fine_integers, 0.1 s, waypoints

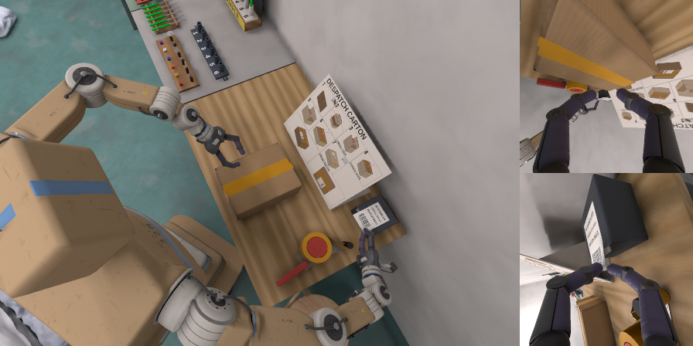R 489 -579 81, 81 34 -47, -43 -18 -88, 5, tips 0 -13 143, 0 9 142. L 454 -68 189, 16 -69 -71, 97 22 0, 29, tips 0 23 146, 0 -22 146. Base. Camera 124 -314 1133, 32 15 -94, 53 -85 4
48944,-57871,8115,-17774,11893,-7084,547,0,-1323,14265,0,884,14192,45414,-6777,18945,15302,19184,-6282,2887,0,2308,14558,0,-2239,14616,0,0,0

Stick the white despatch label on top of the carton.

49920,-57459,7905,-17853,11868,-7123,2482,0,-2108,14555,0,2049,14630,45331,-6739,19008,15304,19181,-6278,2926,0,2325,14560,0,-2276,14626,59,-36,1
